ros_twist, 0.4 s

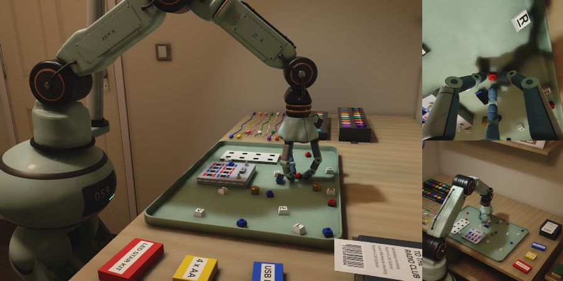R 565 100 21, 0 -1 -100, 52 -85 1, 26, tips 0 -21 146, 18 11 147, -18 11 146. Base. Camera 644 -768 352, -32 91 -27, 95 32 -4

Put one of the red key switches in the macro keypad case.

twist: {linear: {x: 0.000, y: 0.000, z: -0.007}, angular: {x: 0.00, y: 0.00, z: 0.00}}
gripper: {position: 0.015}
thumb: {thumb_x: 0.000, thumb_y: 0.025, thumb_z: 0.000}
index: {index_x: -0.022, index_y: -0.012, index_z: 0.000}
middle: {middle_x: 0.022, middle_y: -0.011, middle_z: 0.001}
cmd_vel: {linear: {x: 0.000, y: 0.000}, angular: {z: 0.000}}
